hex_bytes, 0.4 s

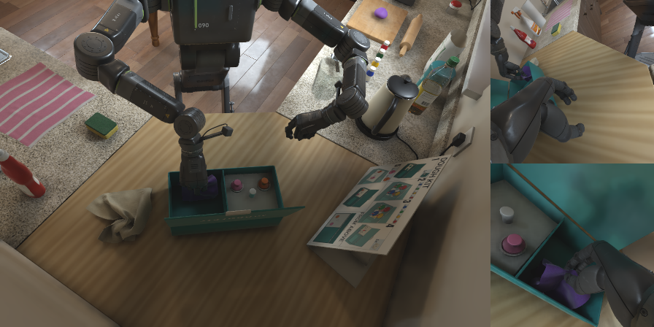R -32 891 461, -2 99 10, 19 10 -98, 0, tips 18 43 123, 25 56 126, 5 50 123, -10 43 56, -22 42 51. L 299 866 666, 0 100 0, 100 0 -4, 46, tips 15 -16 124, 24 -77 125, 6 -77 125, -10 -40 66, -21 -39 60. Base. Camera 988, 10 85 52, 99 -12 0

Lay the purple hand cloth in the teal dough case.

7F38E98967E9802842FFF80080080080080080080080080080080080080080080080080080080080080086A800800800800800800800800800800800800800800800800800800
